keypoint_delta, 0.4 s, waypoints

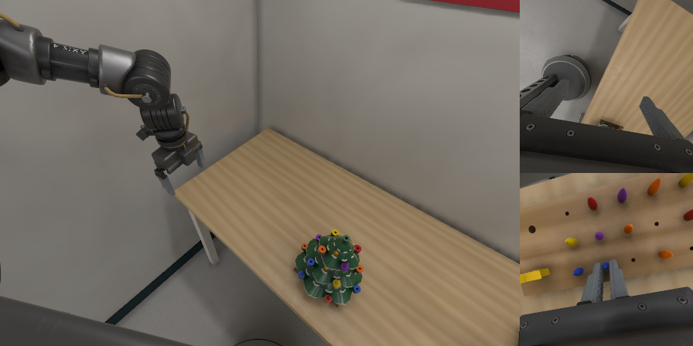R 691 780 -11, 25 94 -23, -67 0 -74, 11. L -206 476 421, 0 100 0, 52 0 85, 110. Base. Camera 814, 0 74 67, 100 0 0

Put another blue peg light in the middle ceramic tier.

R496480501498499497504499504 L500500500499500499500500499 B501500500
